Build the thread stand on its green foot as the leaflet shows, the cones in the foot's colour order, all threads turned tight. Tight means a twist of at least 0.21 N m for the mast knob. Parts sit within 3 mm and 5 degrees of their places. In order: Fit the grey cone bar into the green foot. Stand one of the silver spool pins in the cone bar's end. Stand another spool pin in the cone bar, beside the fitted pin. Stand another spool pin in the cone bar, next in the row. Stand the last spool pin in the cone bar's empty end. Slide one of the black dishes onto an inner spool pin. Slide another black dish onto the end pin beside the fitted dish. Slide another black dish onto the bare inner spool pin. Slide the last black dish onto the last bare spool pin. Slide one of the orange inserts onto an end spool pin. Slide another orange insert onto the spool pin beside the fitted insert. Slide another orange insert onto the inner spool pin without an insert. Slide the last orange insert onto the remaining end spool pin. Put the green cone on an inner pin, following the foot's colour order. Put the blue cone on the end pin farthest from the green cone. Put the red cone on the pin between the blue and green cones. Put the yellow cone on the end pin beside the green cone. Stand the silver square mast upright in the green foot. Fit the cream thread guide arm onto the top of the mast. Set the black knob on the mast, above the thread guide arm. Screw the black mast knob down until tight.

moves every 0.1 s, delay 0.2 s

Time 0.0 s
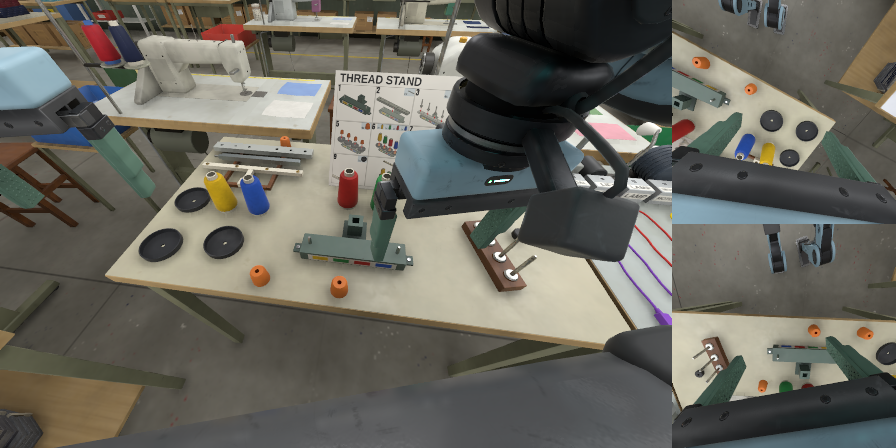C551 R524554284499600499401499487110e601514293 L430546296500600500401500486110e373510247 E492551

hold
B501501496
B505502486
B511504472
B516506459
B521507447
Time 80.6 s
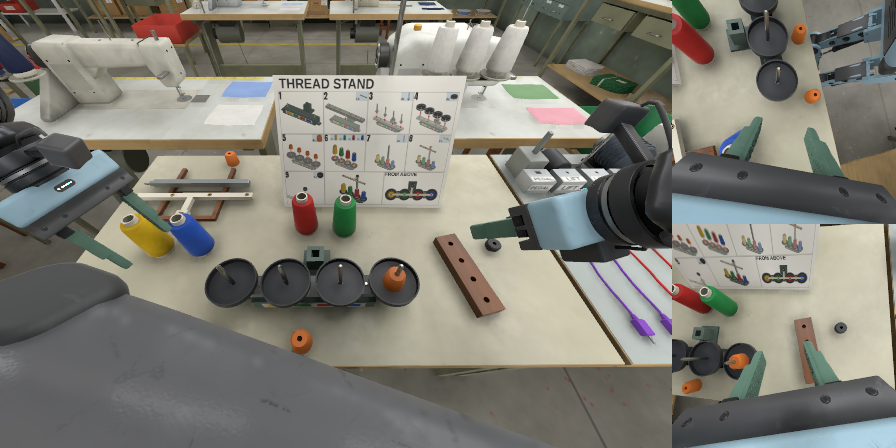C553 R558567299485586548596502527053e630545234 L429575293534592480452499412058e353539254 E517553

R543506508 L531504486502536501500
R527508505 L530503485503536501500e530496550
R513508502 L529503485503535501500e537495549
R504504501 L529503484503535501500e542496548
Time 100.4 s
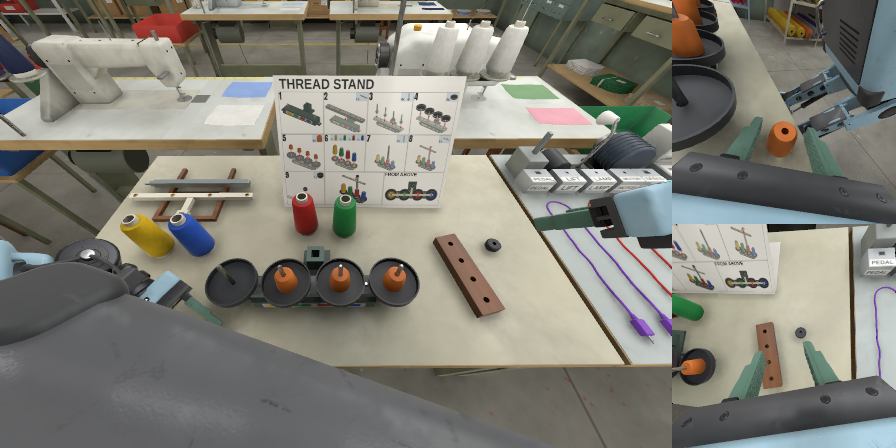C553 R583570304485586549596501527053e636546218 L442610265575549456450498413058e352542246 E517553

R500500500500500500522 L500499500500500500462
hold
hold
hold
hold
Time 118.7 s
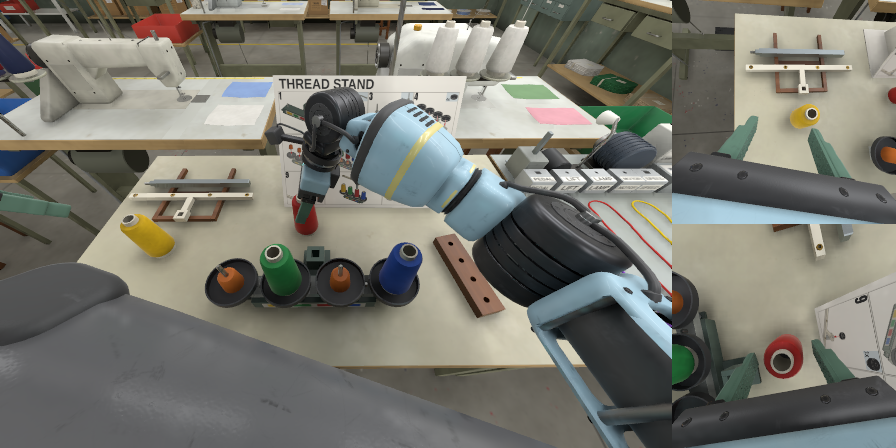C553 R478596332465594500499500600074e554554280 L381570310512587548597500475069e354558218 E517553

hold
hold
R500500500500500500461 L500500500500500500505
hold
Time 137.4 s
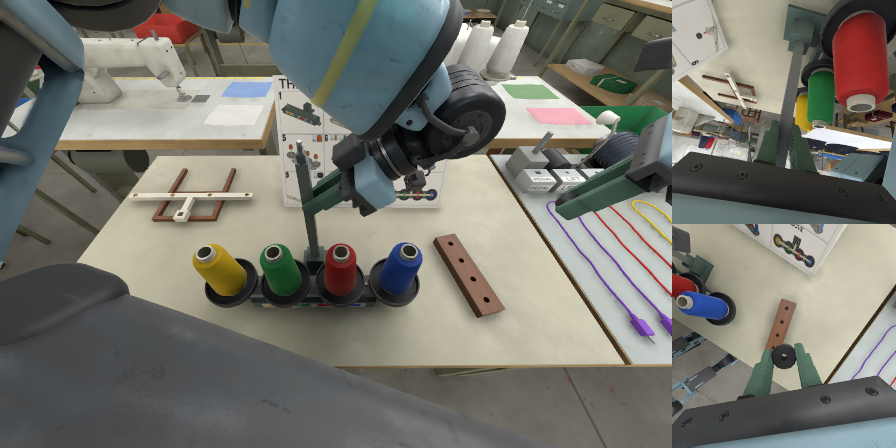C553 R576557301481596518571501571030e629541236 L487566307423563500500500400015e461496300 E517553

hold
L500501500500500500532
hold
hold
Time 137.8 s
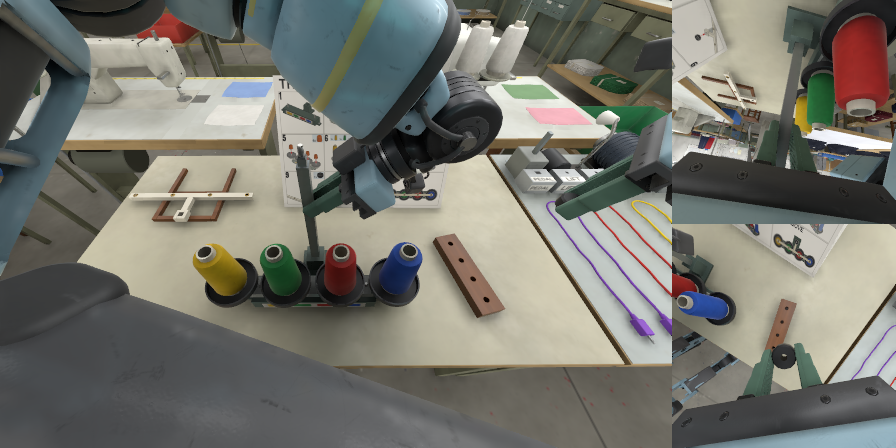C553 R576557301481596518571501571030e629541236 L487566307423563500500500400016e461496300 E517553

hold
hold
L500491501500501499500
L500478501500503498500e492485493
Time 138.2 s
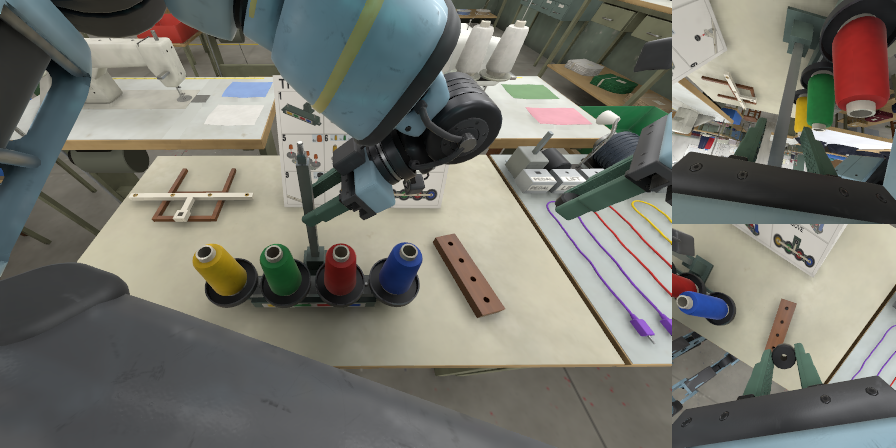C553 R576557301481596518571501571030e629541236 L487567307423563500500500400047e461497300 E517553

L497464501499508495500e483476489
L495454501499513492500e471471487
L484456502499515490500e457472488
L472463503498516490500e444479492
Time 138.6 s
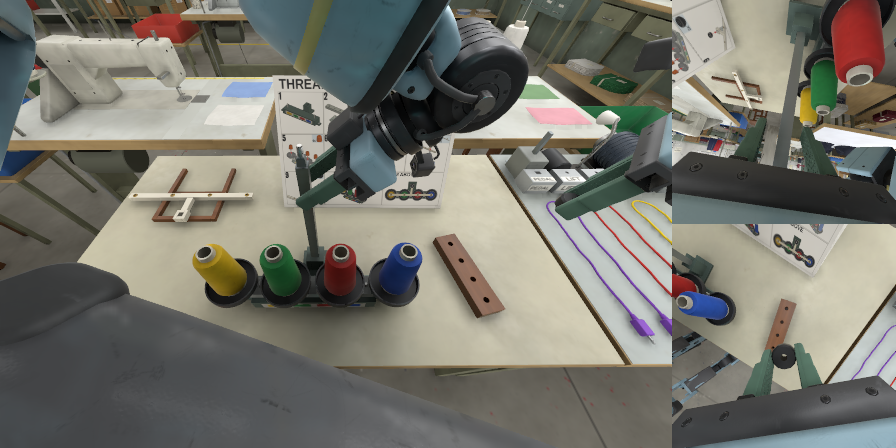C553 R576557301480596518571501571030e629541236 L487555308426568506492499400047e457491298 E517553

L461478505497516490500e433493500
L453494508497515490500e427507505
L451504512496515490500
L451508516495516491500
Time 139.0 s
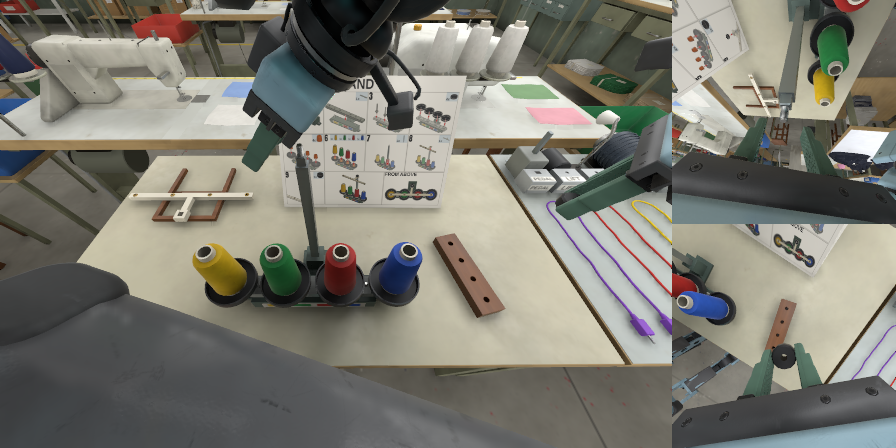C553 R576557301480596519571501571030e629541236 L473542310441579519468499405047e434482295 E517553

L452509519495516491500e427537499
L453509520494516491500e431545495
L453509522494515492500e437548490
L453509522493515492500e444548484
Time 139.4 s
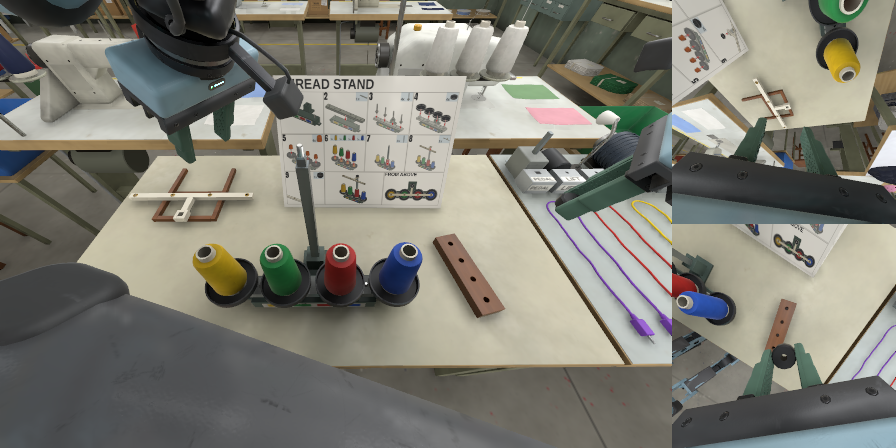C553 R576557301481596518571501571030e629541236 L450546318462589525443499418047e394498294 E517553

L453509522493516493500e454546481
L453509522493516493500e459543477
L454512521492516493500e468533475
L455515521491516494500
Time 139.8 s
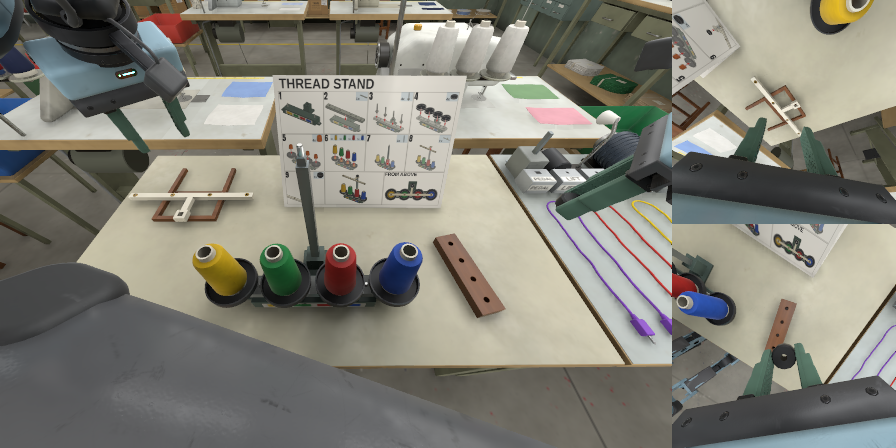C553 R576557301481596519571501571030e629541236 L432550326477595522427498431047e376514289 E517553

R500500500 L458521519491516495500
L461528517491517495500
L467537514491517496500
L474544511491516496500
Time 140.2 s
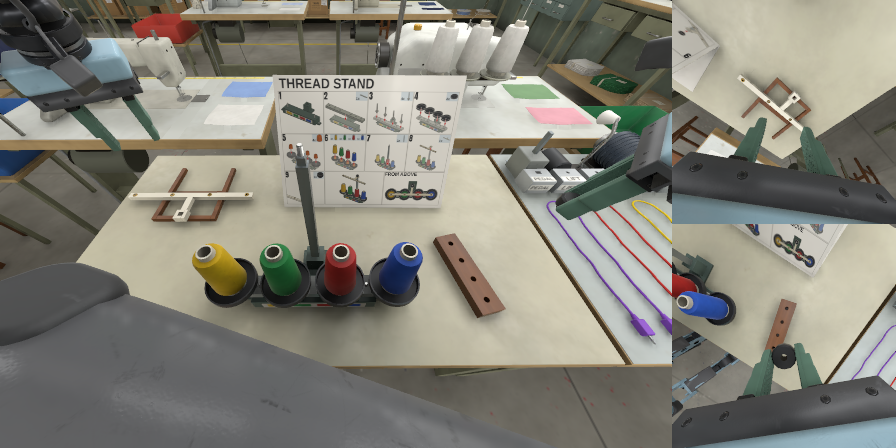C553 R576557301481596518571501571030e629541236 L412558335491599512413498451047e365527279 E517553

L483549506490516497500
L490552502490516497500
L495553500490516498500
L498554498490516498500e506504510
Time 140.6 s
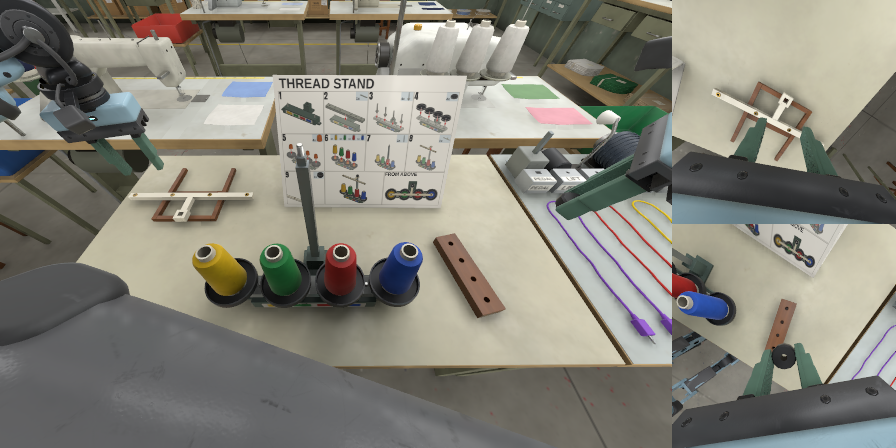C553 R576557301481596518571501571030e629541236 L402577338499600498403498474047e362534275 E517553

L500547498491514499500e506502512
L500537498493511500500e506503511
L500522499496507500500e504502508
hold
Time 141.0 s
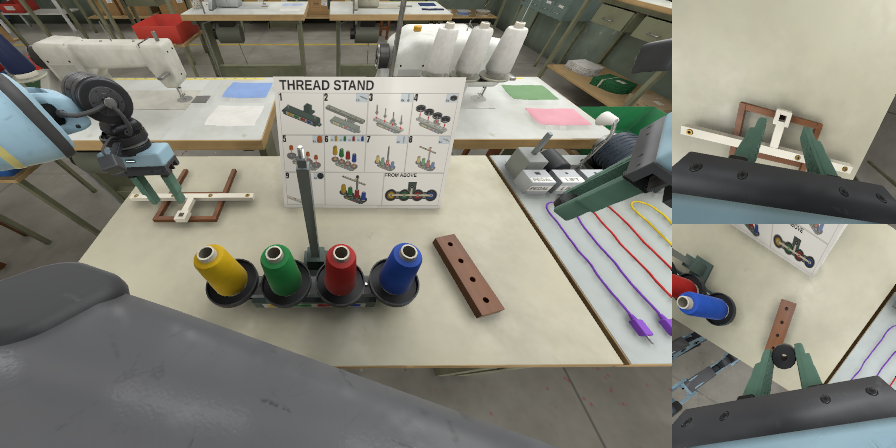C553 R576558301481596519571501571030e629541236 L401600338499599483400499496047e364537279 E517553

hold
hold
L501512500
L501523499500499500500
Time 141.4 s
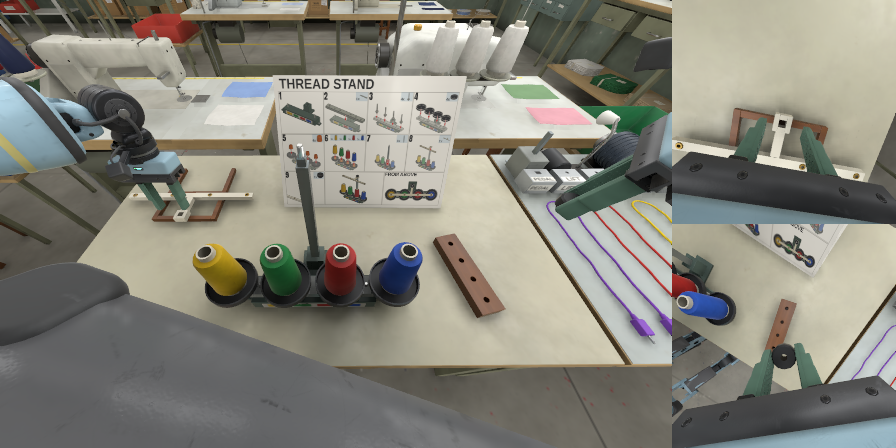C553 R576557301481596518571501571030e629541236 L401603338499598481400499500047e365537281 E517553

L501523499
L500515500
L500508500
hold
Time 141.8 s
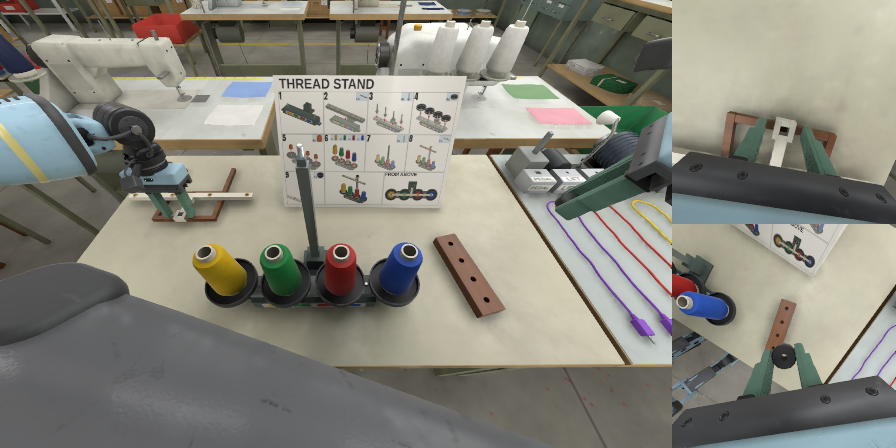C553 R576557301481596518571501571030e629541236 L402611337499598481400499499047e366538282 E517553

hold
hold
L500500500500500500463
hold
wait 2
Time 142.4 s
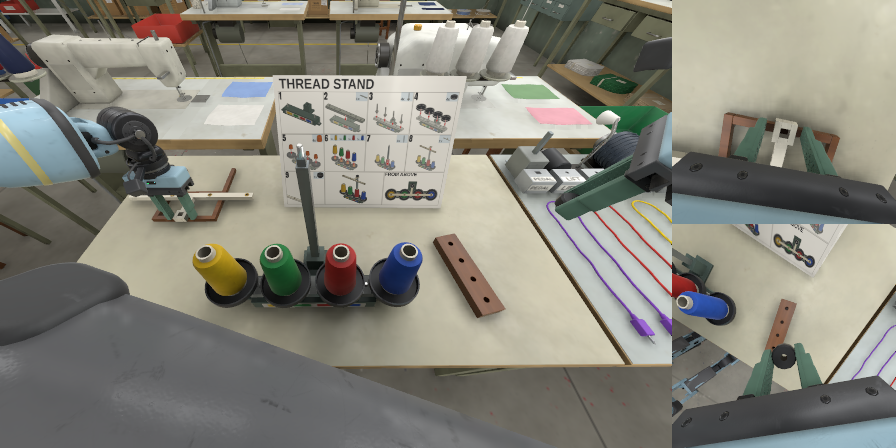C553 R576557301481596518571501571030e629541236 L402612337499598481400499499047e366539282 E517553

hold
hold
L500494499500497499500
L502483499500491499500
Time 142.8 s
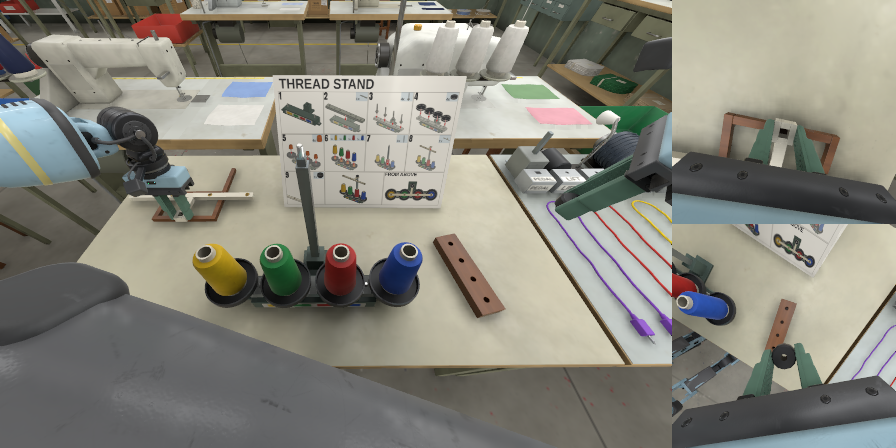C553 R576557301481596518571501571030e629541236 L402612337499598481400499499027e366539282 E517553

L506471496501483500500
L513462491501473500500
L518458487500467500500
L520458485499465500500
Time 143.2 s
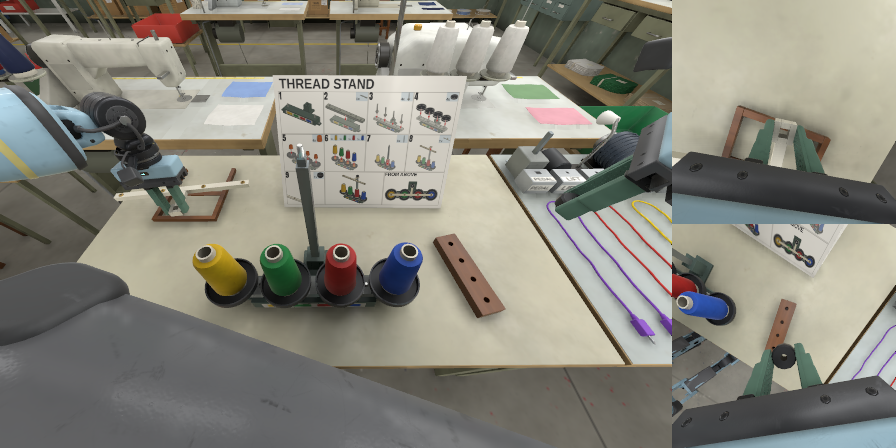C553 R576557301481596518571501571030e629541236 L404603336503598483402499480027e364538280 E517553

L522459485499465500500
L524461484500465500500
L526462484500464500500
L528463485500464499500e500491497
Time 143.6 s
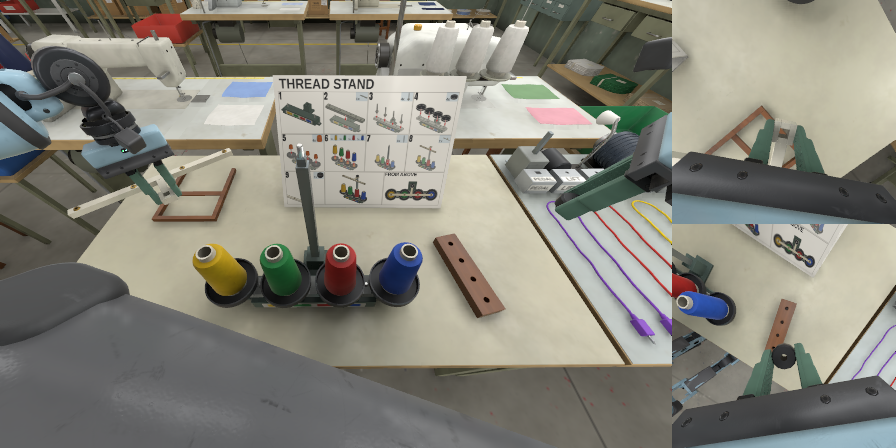C553 R576557301481596518571501571030e629541236 L413585330510599486425498434027e362536275 E517553

L531465486500464499500
L533468487500464500500
L535470487500464500500
L537471488500464499500
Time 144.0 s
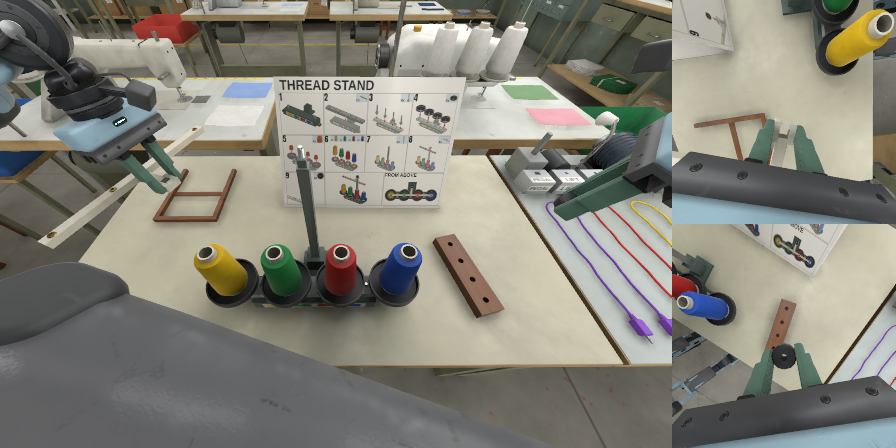C553 R576558301481596518571501571030e629541236 L425570323515599495470499405027e361533275 E517553

L538472489500464499500
L539474490499464500500
L540476491500464500500
L541477491500465500500
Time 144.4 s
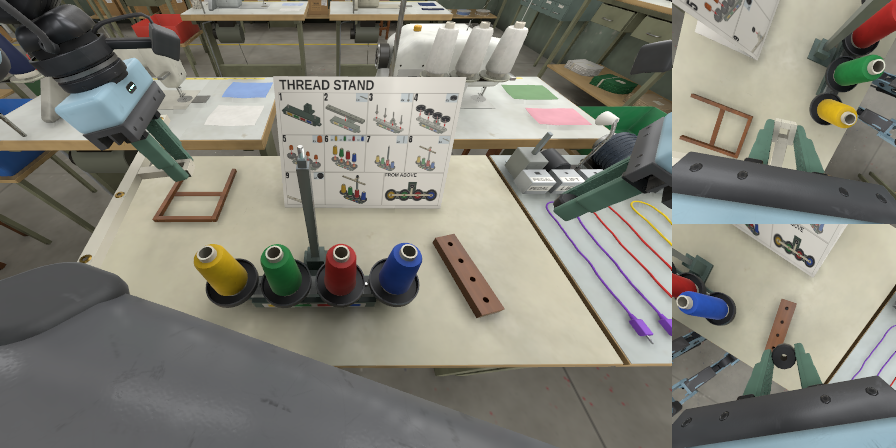C553 R576558301481596518571501571030e629541236 L441557318515599504524500403027e366527281 E517553

L541476491500464500500e534477527
L541476491500464500500e539477527
L542478491500464499500e541472521
L542478490500464499500
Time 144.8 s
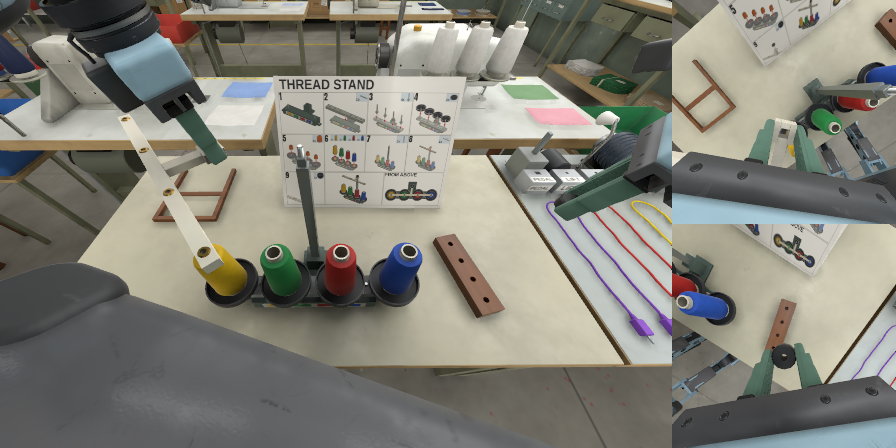C553 R576558301481596518571501571030e629541236 L459547314510599512570501429027e379516292 E517553

L542479490500465500500
L543480490500464500500e550470510
L537487491500469500500e544481509
L526497494500477499500
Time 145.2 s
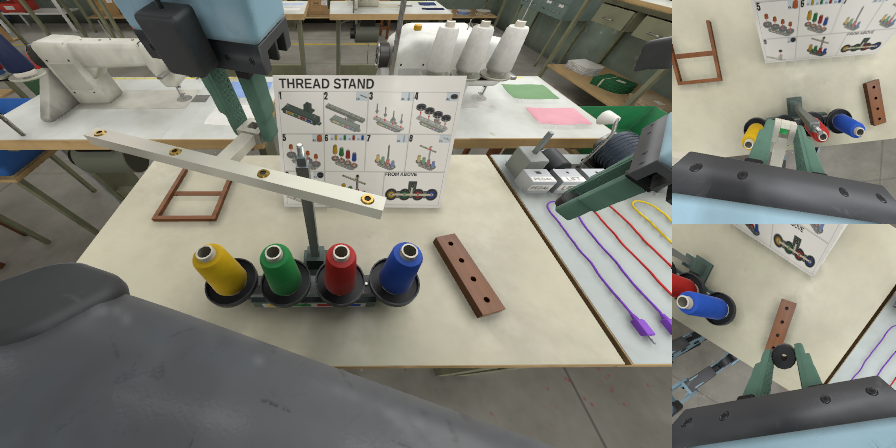C553 R576557301481596518571501571030e629541236 L478537310502599517597502475027e398502300 E517553

L514502497500486499500
L505502499500494500500
hold
hold
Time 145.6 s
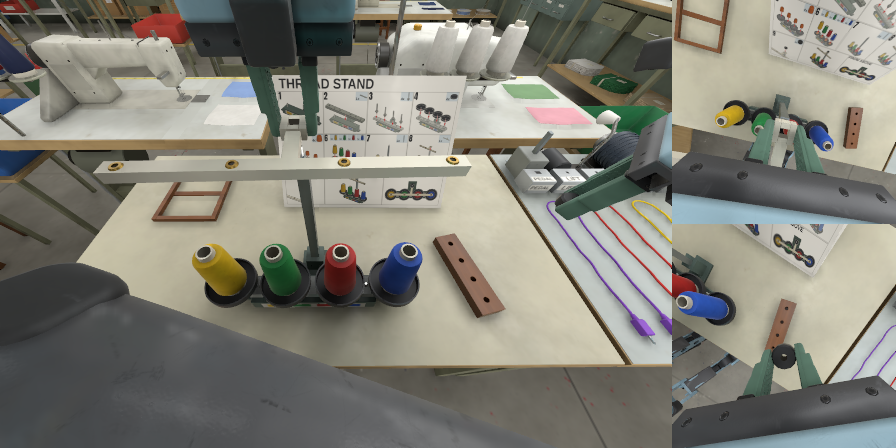C553 R576557301481596518571501571030e629541236 L488535308497598517600502505027e413496302 E517553

L500502500500499499500
L500505500500497498500
L500508500
L500511500
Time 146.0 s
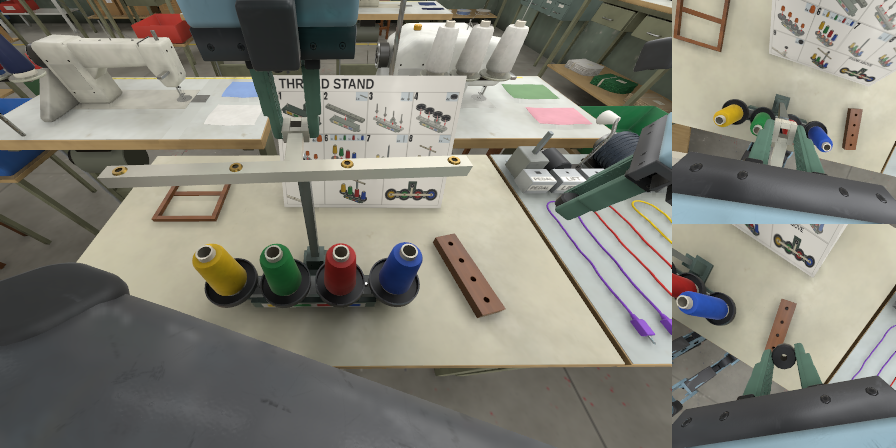C553 R576557301481596518571501571030e629541236 L488536308498598517600501507027e413496302 E517553

L500516500
L500519500
L500515500
L500509500
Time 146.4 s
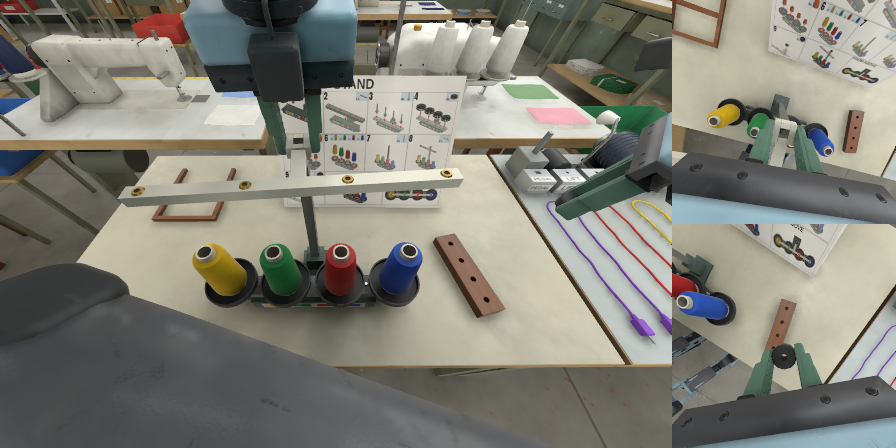C553 R576557301481596518571501571030e629541236 L488542308498598517600501508027e412498303 E517553

L500504500
hold
hold
L500500500500500500519
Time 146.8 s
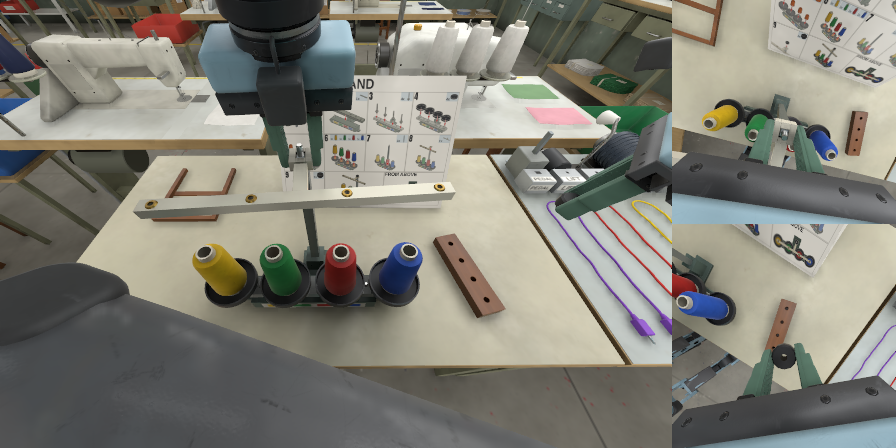C553 R576557301481596518571501571030e629541236 L488546308498598517600501508027e412500304 E517553

hold
hold
hold
R494498501 L499494500
R483494501 L499482500
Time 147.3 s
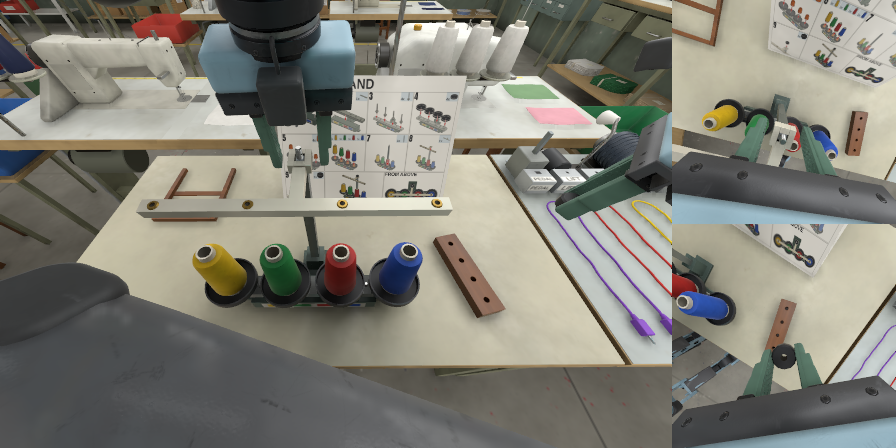C553 R576557301481596518571501571030e629541236 L488546308498598517600501508046e412500304 E517553

R470489502500499500500e490486517 L490473501501501500500
R457484503e485477523 L474471501502502501500
R450481504 L459477501503503500500
R448481504 L450490500504504500500
